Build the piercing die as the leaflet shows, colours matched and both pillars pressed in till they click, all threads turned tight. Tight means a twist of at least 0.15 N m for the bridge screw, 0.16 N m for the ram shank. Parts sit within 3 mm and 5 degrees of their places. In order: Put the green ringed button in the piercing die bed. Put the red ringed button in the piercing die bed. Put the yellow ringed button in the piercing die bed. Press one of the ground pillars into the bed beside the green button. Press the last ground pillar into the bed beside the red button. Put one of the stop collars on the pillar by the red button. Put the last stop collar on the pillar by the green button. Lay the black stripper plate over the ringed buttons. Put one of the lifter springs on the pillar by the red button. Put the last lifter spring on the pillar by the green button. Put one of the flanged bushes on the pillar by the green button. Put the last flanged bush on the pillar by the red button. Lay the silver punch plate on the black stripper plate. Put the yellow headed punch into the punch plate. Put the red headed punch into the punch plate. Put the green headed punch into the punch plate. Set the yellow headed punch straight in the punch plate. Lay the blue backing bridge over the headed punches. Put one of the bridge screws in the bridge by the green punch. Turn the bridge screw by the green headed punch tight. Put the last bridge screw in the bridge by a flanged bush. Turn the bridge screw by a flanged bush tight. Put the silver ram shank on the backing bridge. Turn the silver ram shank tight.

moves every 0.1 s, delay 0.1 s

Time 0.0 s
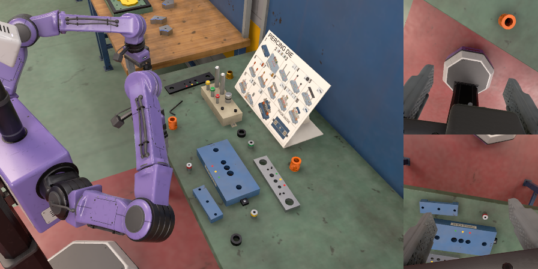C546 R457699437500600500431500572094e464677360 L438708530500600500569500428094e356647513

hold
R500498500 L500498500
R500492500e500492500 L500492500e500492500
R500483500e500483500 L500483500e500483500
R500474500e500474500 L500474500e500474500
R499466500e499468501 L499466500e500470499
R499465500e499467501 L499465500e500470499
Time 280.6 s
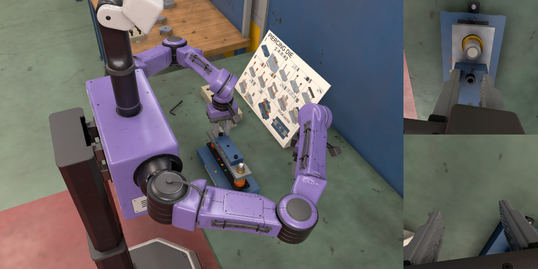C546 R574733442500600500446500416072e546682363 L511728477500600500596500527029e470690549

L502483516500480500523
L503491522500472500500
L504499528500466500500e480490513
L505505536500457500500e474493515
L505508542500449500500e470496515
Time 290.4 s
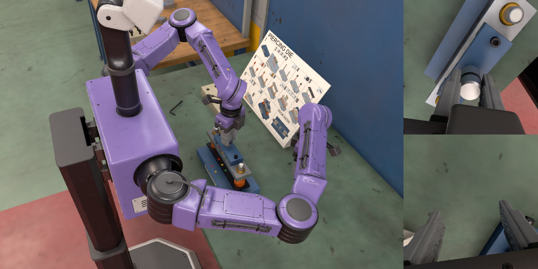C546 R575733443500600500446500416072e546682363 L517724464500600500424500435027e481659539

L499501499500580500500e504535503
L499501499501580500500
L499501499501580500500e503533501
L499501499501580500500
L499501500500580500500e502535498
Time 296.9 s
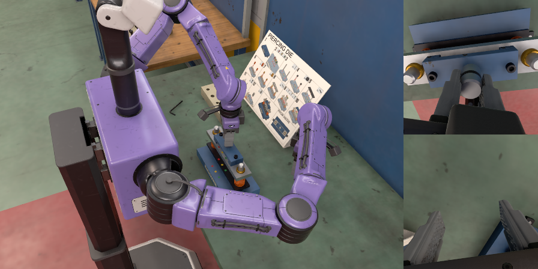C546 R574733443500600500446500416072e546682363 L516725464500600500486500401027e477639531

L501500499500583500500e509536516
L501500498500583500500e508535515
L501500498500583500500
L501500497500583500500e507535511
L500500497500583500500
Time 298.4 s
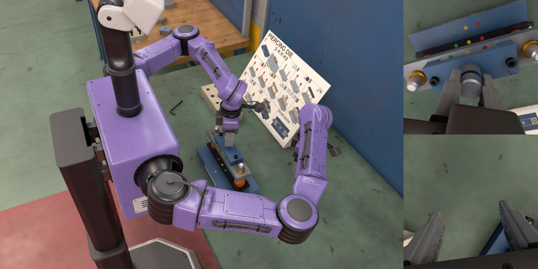C546 R575733442500600500446500416072e546682363 L517725464500600500517500598027e482675540

L498501500501583500500e501533496
L498501500501583500500e501532494
L498501500501583500500e500538492
L499501501501579500500
L499501501500558500500
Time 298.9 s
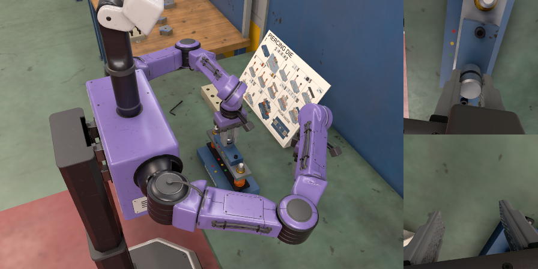C546 R575733442500600500446500416072e546682363 L517725464500600500596500530027e483687539

L500500501500535500500
Le500509497
hold
hold
hold
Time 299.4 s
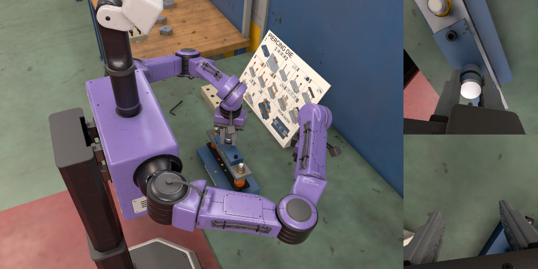C546 R574733442500600500446500416072e546682363 L517725464500600500598500478027e483695537

hold
L500500501500476500510
L500500501500452500500e500481506
L500500500500431500500
L500500500500423499500e500470508
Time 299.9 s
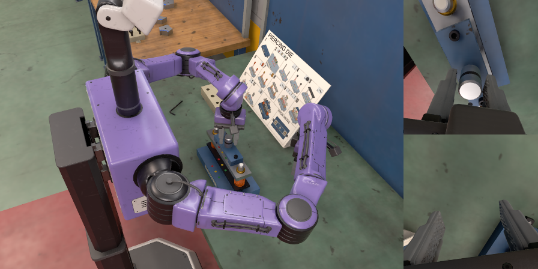C546 R574733442500600500446500416072e546682363 L517725464500600500600500494037e483693537

L500499499500421499500
L499499500500420499500e499469506
L499499500499420500500
L500500500499420500500e499471504
L500500500499420500500
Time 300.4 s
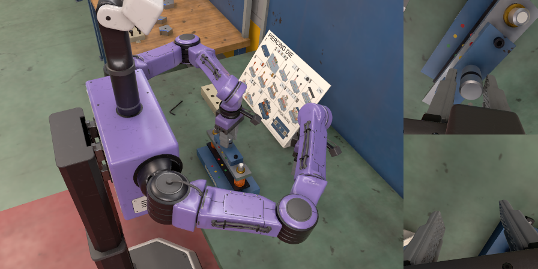C546 R575733442500600500446500416072e546682363 L517725464500600500556499583037e483681540

L500500500500420500500e498469501
L500499500500420500500
L500499500500420500500e497469499
L500499500500421500500e497470498
L500499500500421500500
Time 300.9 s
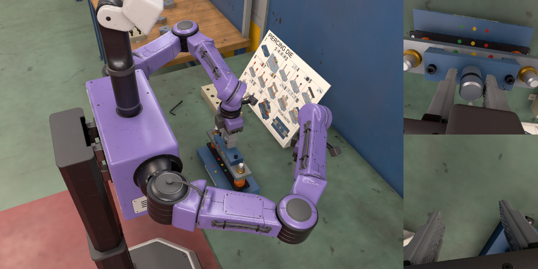C546 R574733442500600500446500416072e546683363 L517725464500600500455500589037e482668540

L500499500500420500500e496471497
L500499500500420499500
L500499500500420499500e495470494
L499500500500420500500
L499500500499420500500e495470490
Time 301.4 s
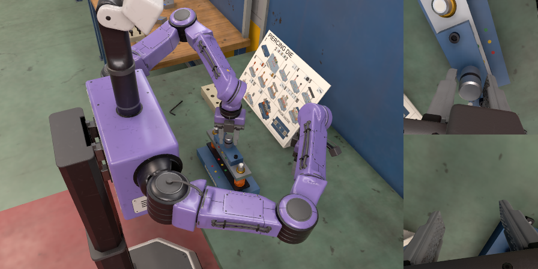C546 R574733442500600500446500416072e546682363 L517725464500600500400500504037e480657538

L499500500499420500500
L500499500500420500500e494470488
L500499500500420500500
L500499500500420500500e493469484
L500499500500420500500
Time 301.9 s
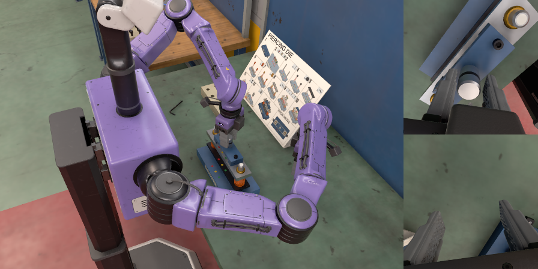C546 R574733442500600500446500416072e546682363 L517725464500600500447500415037e478644534

L500499500500421500500e491468480
L500499500500421499500
L500500500500421499500e490468475
L500500500500420499500
L500500500499420500500e488470470
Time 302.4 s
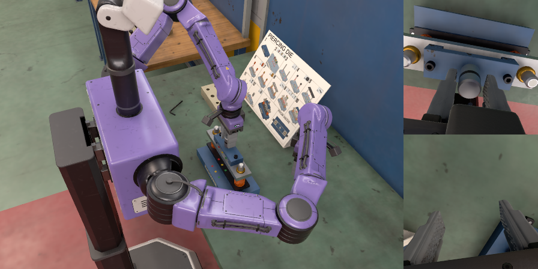C546 R574733442500600500446500416072e546682363 L517724464500600500548500412037e475631525

L500499501500420500500e487470467
L500499500500420500500e484467457
L500499500500424500500e480464443
L500499500500444499500
L501499500500471499463
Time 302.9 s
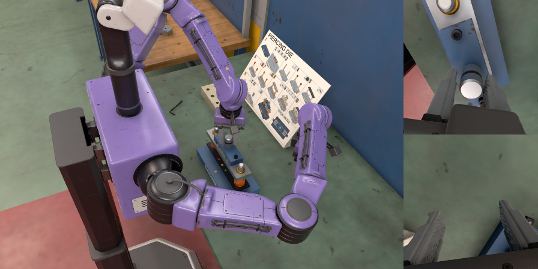C546 R575733443500600500446500416072e546682363 L517725464499600500600501499037e469619511

L500499500500511499500
L499501501500544500500
L499500501500568500500e512519536
L499500501500578500500
L500500501500582500500e515530544
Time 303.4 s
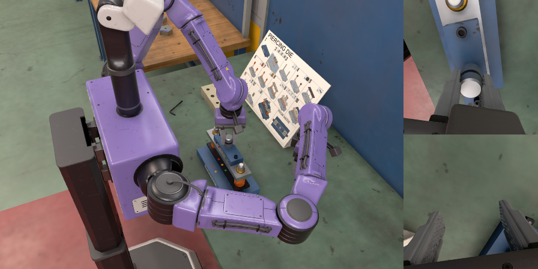C546 R575733442500600500446500416072e546682363 L517724464500600500600500492027e468617508

L500500501500583500500
L500500501500583500500e514535539
L501501500500583500500
L501501500500583501500e513537533
L501501500500583501500
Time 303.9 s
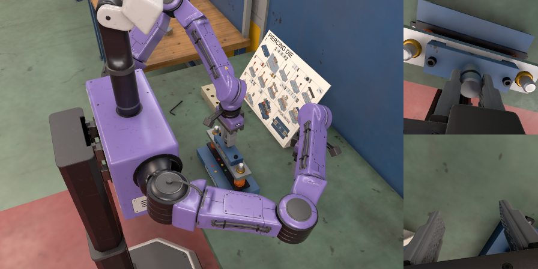C546 R574733442500600500446500416072e546682363 L516724464501600500538500408027e473629523

L501501499500583501500e511538526
L501501499500583501500
L501501499500582500500e509537520
L501501498500582500500e509536517
L501501498500582500500
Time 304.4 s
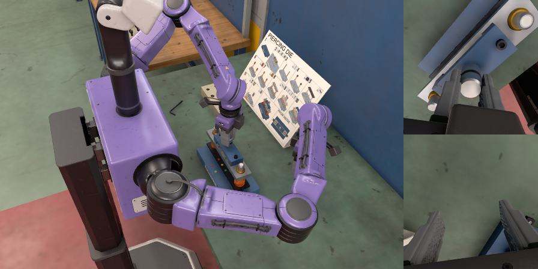C546 R574733443500600500446500416072e546682363 L516724465500600500435500424027e477642533

L501501497500583500500e508536512
L500501497500583500500
L500501497500583500500e506536510
L500501497500583500500
L499501497500583500500e506536506
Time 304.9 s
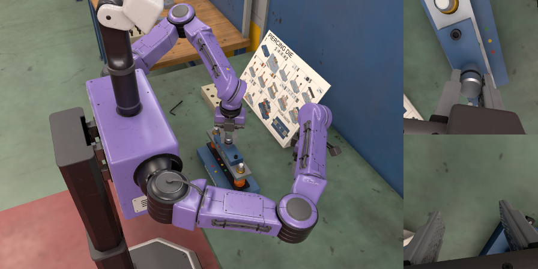C546 R575733443500600500446500416072e546682363 L517725465500600500403500523027e480655538

L499501497500583500500
L499501497500583501500e505536504
L498501498500583501500
L498501498500583501500e503534502
L498501498500583501500
